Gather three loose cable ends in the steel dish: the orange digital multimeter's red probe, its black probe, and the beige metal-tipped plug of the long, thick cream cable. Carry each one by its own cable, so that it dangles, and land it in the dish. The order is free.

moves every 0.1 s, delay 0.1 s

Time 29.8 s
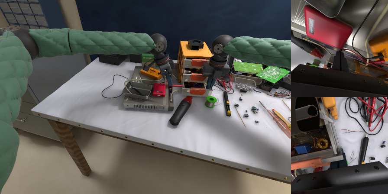C540 R577614398500600500599500490002e655542300 L529611403537593496495506600001e387547370

hold
L499501501
L498500503
L497500504
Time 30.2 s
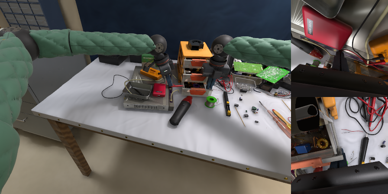C540 R577614398500600500599500490002e655542300 L529612404537593496495506600001e387547371

L497500504
hold
hold
L500498499
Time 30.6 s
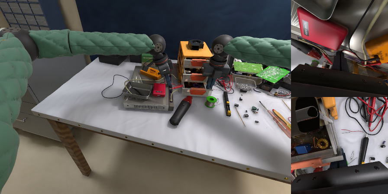C540 R577614398500600500599500490002e655542300 L528612405537593496495506600001e387548370

hold
hold
L501498501500504499500
L502498504500509498500
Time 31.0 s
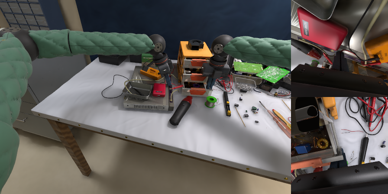C540 R577614398500600500599500490002e655542300 L528612405537593496495506600001e387548370

L502497507501514497500e508510504
L502497508501516497500e511510505
L503497508501517497500e511512505
L504498508500518496500e514513506
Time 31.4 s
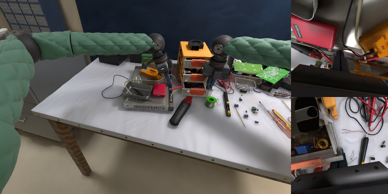C540 R577615398500600500599500490002e655542300 L528612408539591490513505599001e388550371

L505497508500518496500e517513507
L505498507500518497500
L506498506500518497500
L506498506499518497500
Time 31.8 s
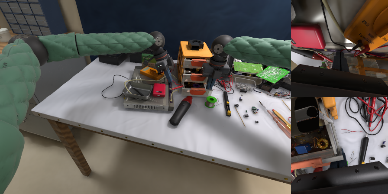C540 R577614398500600500599500490002e655542300 L530612412540590480538504592001e392554372

L507499506499518497500
L507499506499517497500
L506500505499515498500e524508507
Re496503505 L505499503499512498500
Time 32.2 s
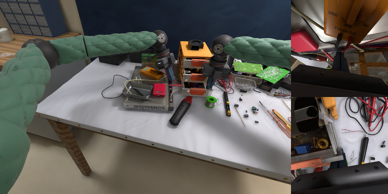C540 R577614398500600500599500490002e655542300 L533612415537587468561503579001e399559375

hold
L501498500
hold
L500498499
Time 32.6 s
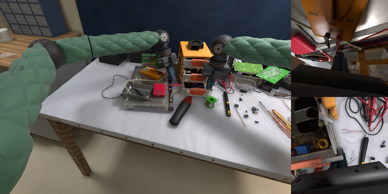C540 R577615398500600500599500490002e655542300 L534612416535586463569503572001e403559376

hold
R499498499501500500518
hold
hold
L500498499500501500500
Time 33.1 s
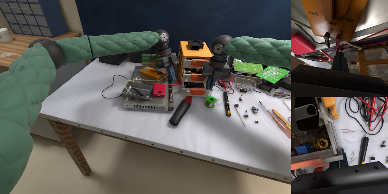C540 R576614398500600500599500489017e655542300 L534612416535586464569503573001e403558376

hold
L500499499
R500496499
R500484498
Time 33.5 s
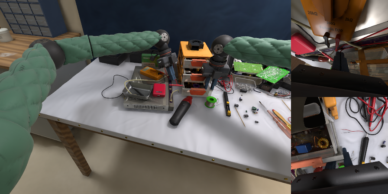C540 R576614398500600500599500490020e655542300 L534612416534586463569503572001e403559376

R496473498500501501494
R481471497502505506500e496494503
R465477496503509510489
R455484497504512513500
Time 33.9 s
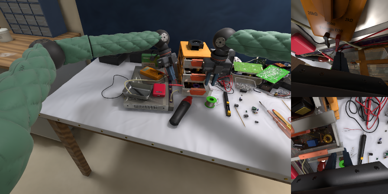C540 R574606397497600501599503487019e655539299 L534612416534586463569503572001e403559376

R451491497504513514500
R453495498505513515500e495514508
R456497500506513515492
R459499503507513514500
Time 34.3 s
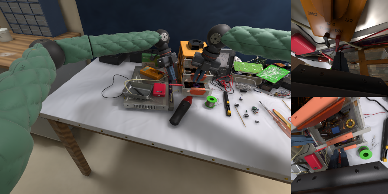C540 R555602396479597509593523471008e654541301 L534612416534586463569503572001e403558376

R463502505507513514500
R466505508508513513500
R468507510508513513500e497520506
R471509511509512513500e495518507
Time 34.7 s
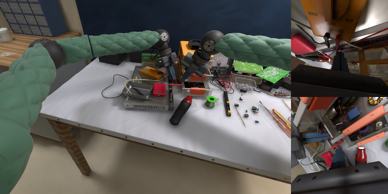C540 R539602399464590524580543457000e654547303 L534611416534586463569503572001e403558376

R474509511509512513500e496521506
R478508509508511511500 Le506507502
R483505507506509508500e495519506
R490504503503505505500e494512506
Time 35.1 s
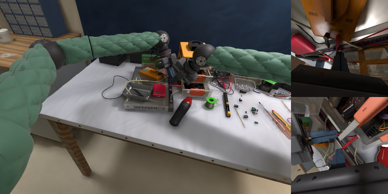C540 R528607404455580540563560451000e652554305 L534612416535586463569503572001e403559376

R496497501502502502500
hold
hold
R501503499
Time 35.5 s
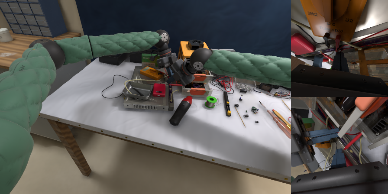C540 R525608405454577545558564450000e652555305 L534612416534586463569503572001e403559376

R501507499
R500508498
R500505498
R500504499
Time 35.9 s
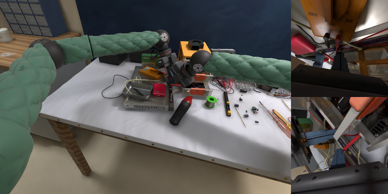C540 R525610405454577545558564450000e652556305 L534612416534586463569503572001e403559376

R500504499
hold
hold
R499500499
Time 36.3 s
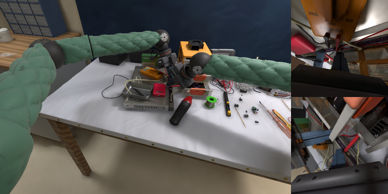C540 R525612405454576545558564450000e652558305 L534612416534586463569503572001e403559376

R498499499
R497498499
R496498499
hold
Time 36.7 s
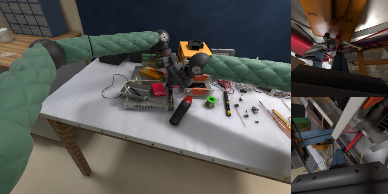C540 R525612405454576545558564450000e651558306 L534612416534586463569503572001e403559376

hold
hold
R501489497
R504480495499499499510
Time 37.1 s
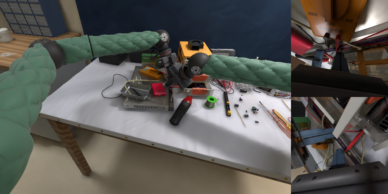C540 R524612405454577545558564450000e651558306 L534612416534586463569503572001e403559376

R513476491497495496506
R522480489494491492508e503481496
R528485488493489490500e505482494
R531489488492487488507e504485495
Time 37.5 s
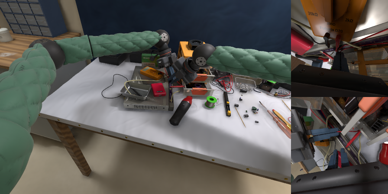C540 R529605402456581539565559452002e653552304 L534612416534586463569503572001e403559376

R533492488491487487500
R533493490492488487500
R536495492492487487500
R540497494493487487505e499493500
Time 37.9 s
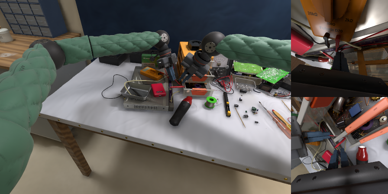C540 R542602397465591522582541459009e655545301 L534612416534586463569503572001e403559376

R544500497494488486500e498490500
R547502499494488485500
R548504501494488485500
R546505503495489485504
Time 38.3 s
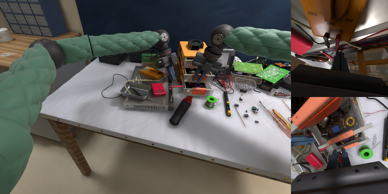C540 R560601396481598508594521472014e656540299 L534612416534586463569503572001e403558376

R542505503496490487500e496495504
R534503502497491489500
R520501500
hold
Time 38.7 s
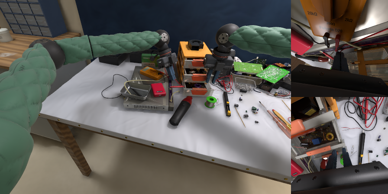C540 R577604397497600501599503486018e656537298 L534612416534586463569503572001e403559376

R501499499500500499500
hold
R499500500
R499508500500497500500
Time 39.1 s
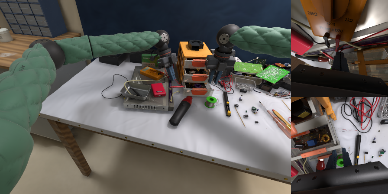C540 R579604397500600500599500487018e656537298 L534612416534586463569503572001e403559376

R498516500500495500500
R499521500500495500500
R499519500
R500514499
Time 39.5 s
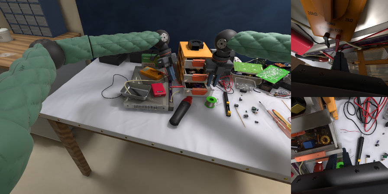C540 R578610398500600500600500492018e656540299 L534612416534586463569503572001e403559376

R499507499e496504505
Re495503506
hold
R500501499
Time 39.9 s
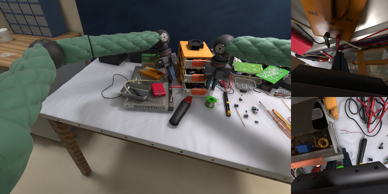C540 R578614398500600500600500493018e656541299 L534612416534586463569503572001e403559376

R500501499500500500482
hold
hold
hold
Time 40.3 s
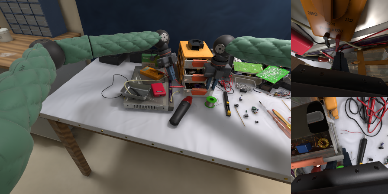C540 R578614398499600500600501493010e656541299 L534612416534586463569503572001e403559376

hold
R498500499500500500500
R496500498500501500500
R494500498
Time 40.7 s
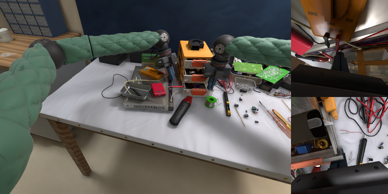C540 R578614398500600500600500492002e656541299 L534612416534586463569503572001e403559376

R494499498500501500500
R495499499500501500500
hold
R498500499
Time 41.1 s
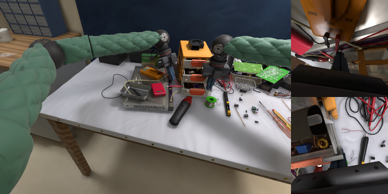C540 R576614398500600500599500489002e655541300 L534612416534586463569503572001e403559376

hold
hold
L498499498502497502500
L496499497504494505500
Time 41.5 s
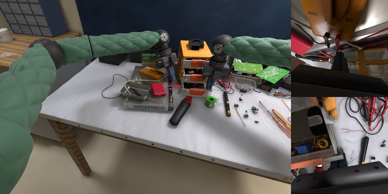C540 R576614398500600500599500489002e655541300 L534612416534587464569503572001e403559376

L494498495506491508500
L493499495507489511500
L493499494507489512500
L493500494507489512500
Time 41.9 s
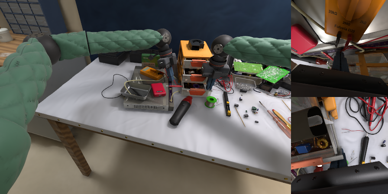C540 R576614398500600500599500489002e655541300 L532612414527593476558504581001e401553376

L494499494507489511500
L494500494507488512500
L495499495507489512500
L496500494507489512500e518483503
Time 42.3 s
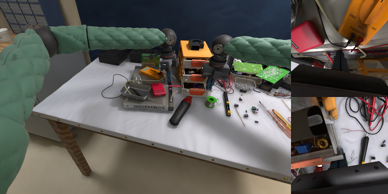C540 R576614398500600500599500489002e655541300 L529613412514598488543505590001e402546375

L495499494507489512500
L495499494506489511500
L496500495505490510500
L497499496504493508500
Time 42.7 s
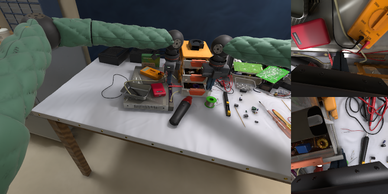C540 R576614398500600500599500489002e655541300 L527613410499600498528502596001e407538376

L497499497503496505500
hold
hold
hold
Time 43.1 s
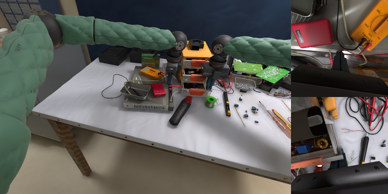C540 R576614398500600500599500489002e655541300 L527613409493600502523500597001e410536376

L498498500500500501500
L497498500501500502500
L497498500501500503500
L496498500501500503500
L495499500501500504500
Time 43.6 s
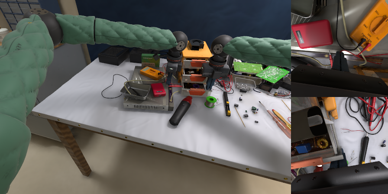C540 R576614398500600500599500489002e655541300 L526613410491600502523500597001e410535376

L495499500
L496498500500500502500
hold
L496499500
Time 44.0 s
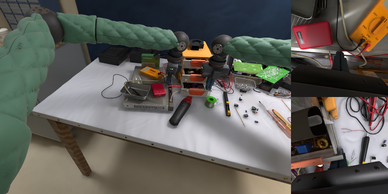C540 R576614398500600500599500489002e655541301 L525613410488599503523500597001e412534376

hold
L497499501
L501498501500501500500
L505498501500503499500
L506498502500508496500e505505502
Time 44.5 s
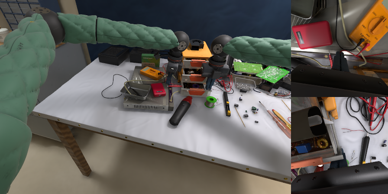C540 R576614398500600500599500489002e655541300 L526613410488599503524500597001e412534376

L506498504499512493500
L505497505499515491500
L504498505499516491500
L504498505499517492500
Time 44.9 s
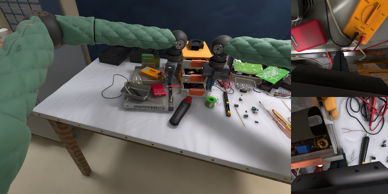C540 R576614398500600500599500490002e655541300 L529613412498600503541498591001e410536376

L505498504500517492500
L504498504502518493500e494512500
L503499503502518493500e496509500
L503499503503518494500
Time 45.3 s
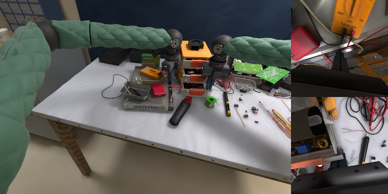C540 R576614398500600500599500490002e655541300 L530612414509600503562492578001e405541376

L503499503503517494500
L502498502503515495500
L502498501502512496519
hold
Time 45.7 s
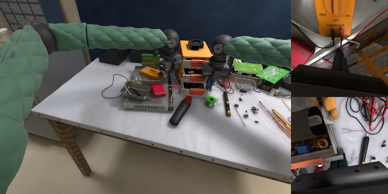C540 R576614398500600500599500490002e655541300 L532612415518598503578484561001e402543375

L501499499500502499500
L500499499
L499497499
L499489498500501500500
L500482496501503500504
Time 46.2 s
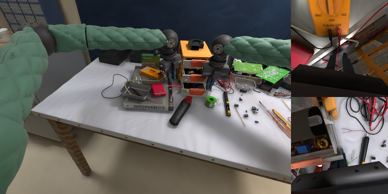C540 R576614398500600500599500490002e655541300 L532612416519598503580483558020e401544375

L500483492502508499500
L500490488503514498507
L500496487503516498500e498505500
L500499487503517498503e498505500
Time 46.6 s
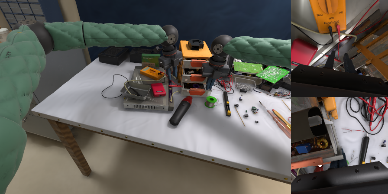C540 R576614398500600500599500490002e655541300 L532607413521598503585481548027e399543374

L500500487503518498500e498506500
L500500486503518498504
L501500486504518498500
L500500487504517497500
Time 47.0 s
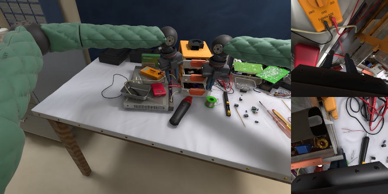C540 R576614398500600500599500490002e655541300 L532607407524597501594476525034e397544374

L500501488503516498500
L500500490502513498500
L501499493501508499500
L500499497500503500503
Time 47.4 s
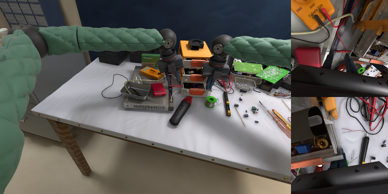C540 R576614398500600500599500490002e655541300 L532608403527596500596473502034e395546373

L500499499500500500500
hold
hold
hold
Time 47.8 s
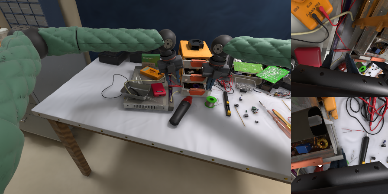C540 R576614398500600500599500490002e655541300 L532608403528596500596472500037e394547373

L499502499
L499505499
L499506499
L500504499e505503502
L500503499
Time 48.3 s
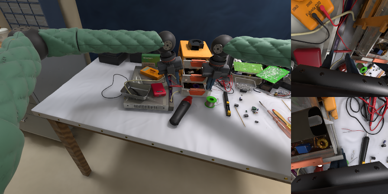C540 R576614398500600500599500490002e655541300 L532610403528596500596472500037e394548373

L500501499
L500503499
L500503499
L500503499
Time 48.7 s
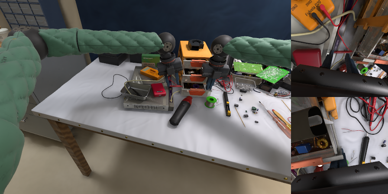C540 R576614398500600500599500490002e655541301 L532611403528596500596472500037e394547373

hold
hold
hold
hold
